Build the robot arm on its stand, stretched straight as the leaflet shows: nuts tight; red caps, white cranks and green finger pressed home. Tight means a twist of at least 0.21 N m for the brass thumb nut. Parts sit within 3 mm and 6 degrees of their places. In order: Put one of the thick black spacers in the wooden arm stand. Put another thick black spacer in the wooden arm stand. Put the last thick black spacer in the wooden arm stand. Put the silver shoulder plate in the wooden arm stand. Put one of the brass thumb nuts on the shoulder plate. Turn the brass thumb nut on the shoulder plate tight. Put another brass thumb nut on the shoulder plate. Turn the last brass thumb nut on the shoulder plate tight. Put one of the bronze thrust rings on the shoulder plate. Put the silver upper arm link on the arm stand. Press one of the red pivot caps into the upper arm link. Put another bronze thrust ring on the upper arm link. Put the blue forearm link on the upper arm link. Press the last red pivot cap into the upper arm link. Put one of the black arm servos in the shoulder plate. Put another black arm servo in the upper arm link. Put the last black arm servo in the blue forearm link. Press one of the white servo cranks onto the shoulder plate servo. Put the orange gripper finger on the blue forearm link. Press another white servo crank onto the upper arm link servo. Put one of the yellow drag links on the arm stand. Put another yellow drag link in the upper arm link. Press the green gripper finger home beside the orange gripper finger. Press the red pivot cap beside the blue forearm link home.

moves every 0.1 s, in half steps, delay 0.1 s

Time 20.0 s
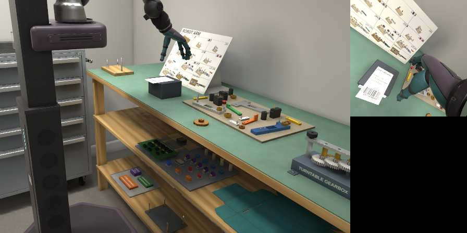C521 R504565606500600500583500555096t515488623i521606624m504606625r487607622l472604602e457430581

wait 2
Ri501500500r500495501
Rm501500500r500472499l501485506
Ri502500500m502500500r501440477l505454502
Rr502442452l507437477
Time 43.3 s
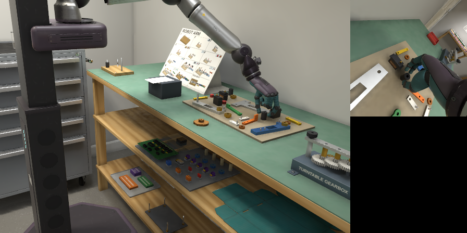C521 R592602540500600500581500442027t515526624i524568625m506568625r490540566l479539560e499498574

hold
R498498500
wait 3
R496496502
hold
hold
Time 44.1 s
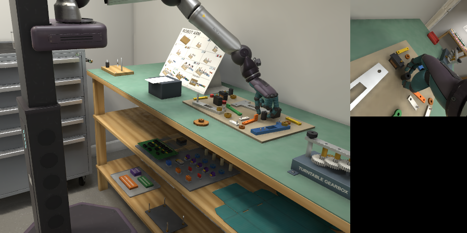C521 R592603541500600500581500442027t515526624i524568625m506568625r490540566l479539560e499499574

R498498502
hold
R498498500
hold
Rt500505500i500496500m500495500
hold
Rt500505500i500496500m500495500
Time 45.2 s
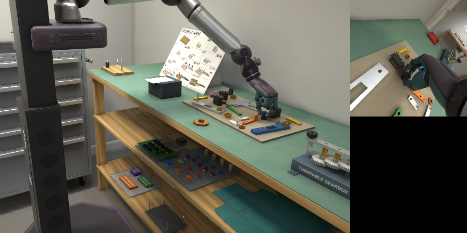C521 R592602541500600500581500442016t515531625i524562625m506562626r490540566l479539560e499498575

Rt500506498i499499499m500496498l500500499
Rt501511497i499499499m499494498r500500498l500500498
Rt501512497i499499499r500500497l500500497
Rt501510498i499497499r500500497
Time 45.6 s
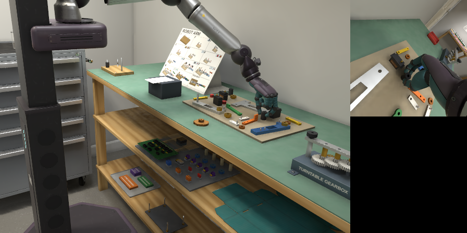C521 R592602541500600500581500442015t515531624i524561625m506561625r490540566l479540559e499498575

Ri499496499r500500497l501500497
Rm500494498r500500497
Rt500509498r500500497l501501498
Rr500500497l500500498
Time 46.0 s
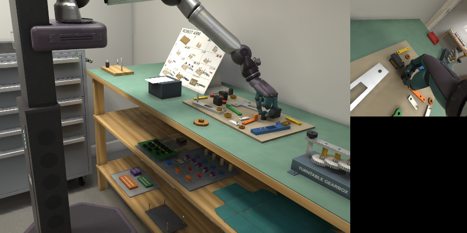C521 R592602541500600500581500442014t516532624i524561625m506561626r490540562l479540556e499498575

hold
R498496500t499509497r500501497l500500498
R498482500
R498462500
R498428500r499501499l500501499
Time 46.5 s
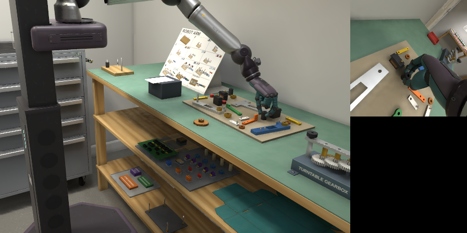C521 R592602541500600500581500442014t515532624i524561625m506561626r491541558l479540553e499498575

R496398500
R494374503
R487364510500498502500r500501499l500501499
R469372530500492502500
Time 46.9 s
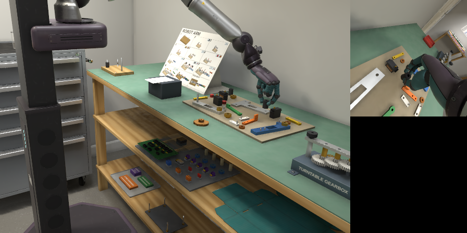C521 R592588541501600500581499441014t515532624i524561625m506561626r490542557l478541552e498486576

R450388554500486500500
R429422579500478500500
R415452595500474500500t499510497m500494497r500501500
R406478604500470502500t499511497i499495498m500493497
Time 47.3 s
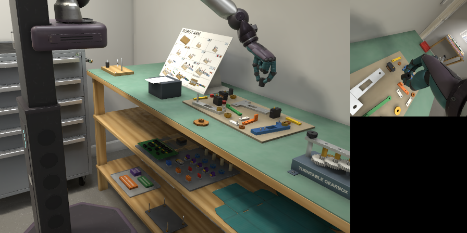C521 R586569548501600500585499447014t515532624i524561625m506561626r490542556l478542551e490467580

R402492608500470502500
R402496608500470500500
R402498610502470500500t500512497
R402498610502468500500
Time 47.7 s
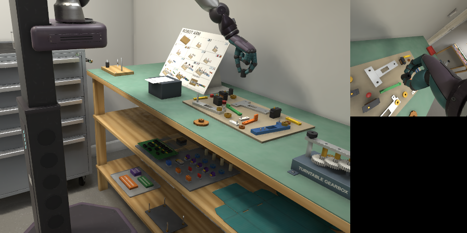C521 R571567565500600500592500462013t515532624i523560625m506561626r490543556l478542551e480455588

R402498608502468502500
R402500608500468502500
R400500608500470502500
R402500608500470500500
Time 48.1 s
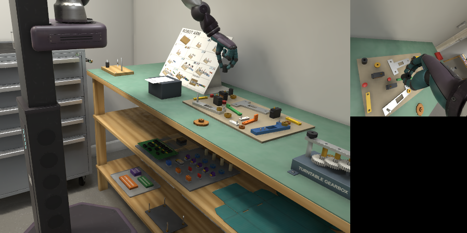C521 R555567583500600501598500479013t515532625i523560625m506561626r490543556l478542551e470448594

R402498608500470500500
R402500608500470500500
R402498608502470500500
R402498608502468500500
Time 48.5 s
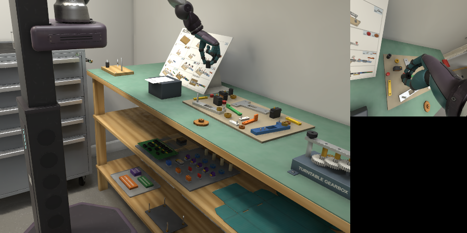C521 R540567602500600500600500495013t515532625i523560625m506561626r490543556l478542551e459444602

R402498606502468500500
R402500606500468500500
R402500606500470502500
R404500606500470502500
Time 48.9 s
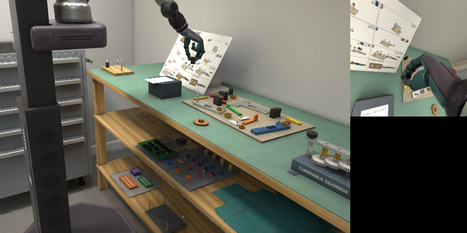C521 R524567620501600501599499513013t515532625i523560625m506561626r490543556l478542551e447442608

R404498606500470500500
R404498606502470500500
R402498606502470500500
R402500608502470500500
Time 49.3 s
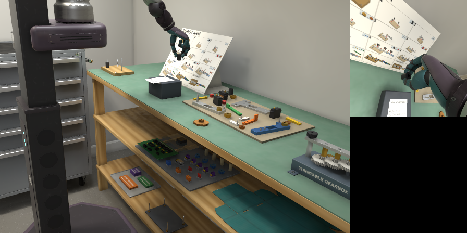C521 R508567637500600501596499530013t515532625i523560625m506561626r490543556l478542551e435442613

R402500606500468500500
R402500608500468500500
R404498608502468500500
R404498606502470502500
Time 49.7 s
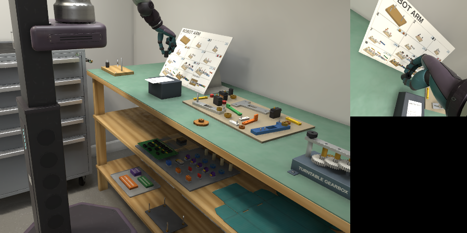C521 R493567655500600501589499546013t515532625i523560625m506561626r490543556l478542551e424443617

R404498606502470500500
R402498606500470500500
R402498606500468500500
R402498608502468500500
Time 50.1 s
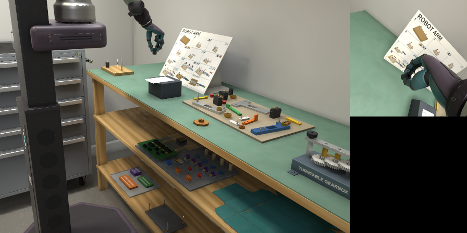C521 R477567673500600501580499560013t515532625i523560625m506561626r490543556l478542551e415446620

R404498606502470500500
R402498606502470500500
R402498606500470500500
R402498606500470500500
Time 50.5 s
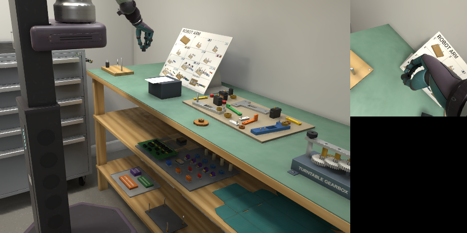C521 R461567691500600502568499573013t515532625i523560625m506561626r490543556l478542551e408449622

R404496606502468500500
R404496606502468500500
R404498606502470500500
R402498606502470500500
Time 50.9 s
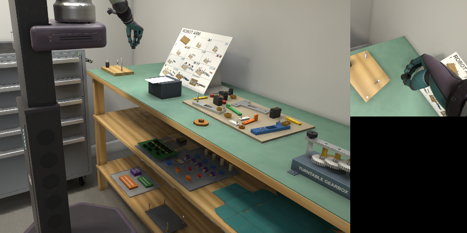C521 R446567709500600502554499584013t515532625i523560625m506561626r490543556l478542551e405455625

R402498606502470500500
R404504606502470500500
R409516601502470500500
R425550583502476500500
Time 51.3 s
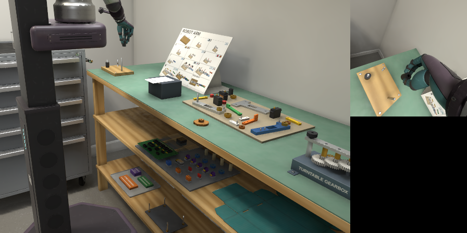C521 R430567727500600502539498592013t515532625i523560625m506561626r490543556l478542551e404464630

R445582561502482500500
R468596532
R484590514
R494560501
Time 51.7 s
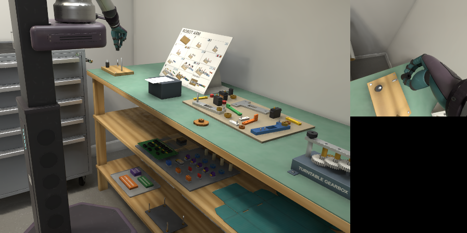C521 R420578739500600502528498596013t515532625i523560625m506561626r490543556l478542551e405480636

hold
hold
hold
hold
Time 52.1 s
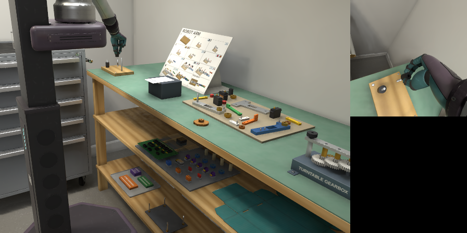C521 R419586740500600502528498596013t515532625i523560625m506561626r490543556l478542551e405486637

hold
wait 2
R501498494
hold
hold
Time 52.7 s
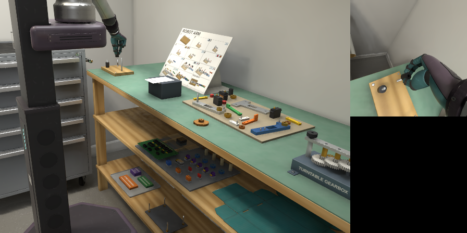C521 R419586740500600502528498596013t515532625i523560625m506561626r490543556l478542551e405486637

hold
hold
R500504496496500496500
R502508496491498491500
R500510496
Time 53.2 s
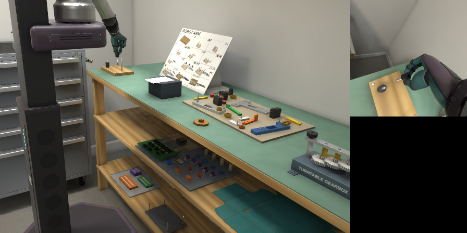C521 R419586739501600501528498596013t515532625i523560625m506561626r490543556l478542551e405486637

R500508496
hold
Rt499512496i500496499m500492496
hold
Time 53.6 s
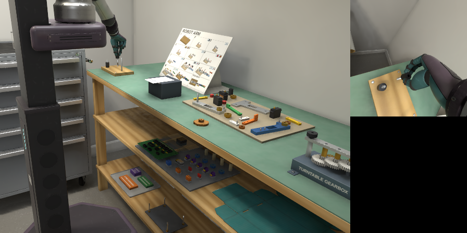C521 R419588739504600498527501596013t515532625i523560625m506561626r490543556l478542551e404488638

hold
R500500498
R502502498
R502504496500502500500
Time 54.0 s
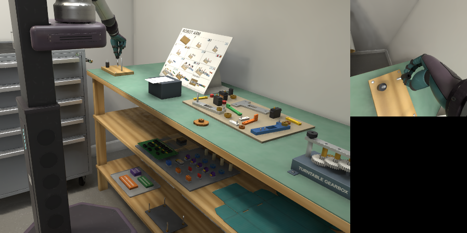C521 R419588739504600498527500596013t514532624i524560625m506561625r490543556l478542551e403489638

R502506496
R500506496
R498506498
R500504498
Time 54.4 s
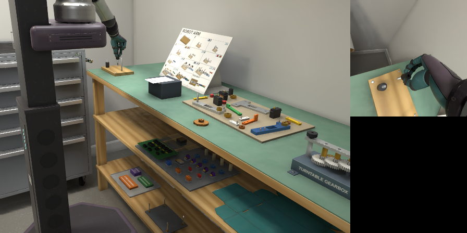C521 R419589739504600498528501596013t514532624i524560625m506561625r490543556l478542551e403490638

hold
hold
R500498496t501512497i499496499m500492497
hold
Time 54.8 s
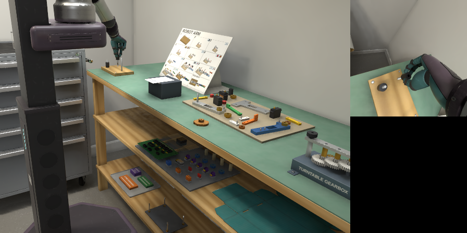C521 R420590739504600498528501596013t514532624i524560625m506561625r490543556l478542551e403491638

hold
R500504496504500502500
R500510496
R500520496504500502500
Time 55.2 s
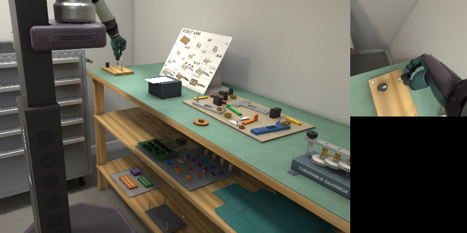C521 R419591739504600499528500596013t515533625i524560625m506561625r490543556l478542551e403491638

R500528496
R500532496
R500534496
R500530496
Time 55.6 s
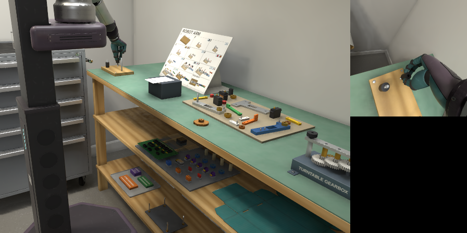C521 R419595739503600500528499596013t515533625i524560625m506561625r490543556l478542551e404494638

R502526496
R500518498
R502512496
R500506498
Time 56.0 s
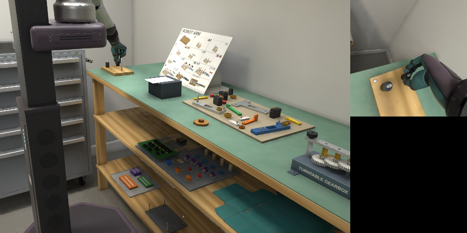C521 R419600739503600500528499596013t515533625i524560625m506561625r490543556l478542551e404498638

hold
hold
R500500496
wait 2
Rt500506498i499498499m500496498
Rt500499500i500499500m500499500
Rt500498500i500502500m500502500
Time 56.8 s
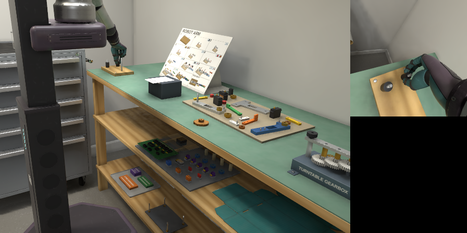C521 R419600739503600500528499596014t515532625i524561625m506562625r490543556l478542551e404499639

Rt500496500i500504500m500504500
Rt500494500i500508500m500507500r500499502l500499501
Rr500500504l500500503
Rt500497500i500503500m500503500r500499504l500499504
Rl501497504
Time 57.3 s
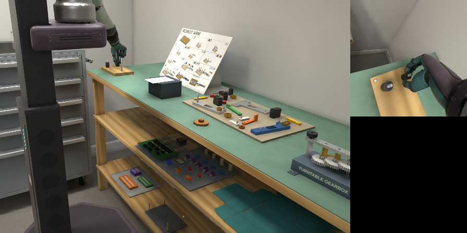C521 R419601739503600500528499596027t515526625i524568625m506568626r490542558l478541552e404499639

Rm500499500r500497504l501498505
Rt500501500r500498504
R500488498r500499505
R500472498r500500502l500500502
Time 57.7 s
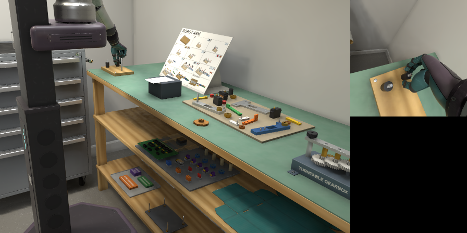C521 R419600739503600500528499596028t515525625i524568625m506568626r490540563l479539558e404499639

R500444496r500500502l500500501
R500412496
R503386494
R507368489
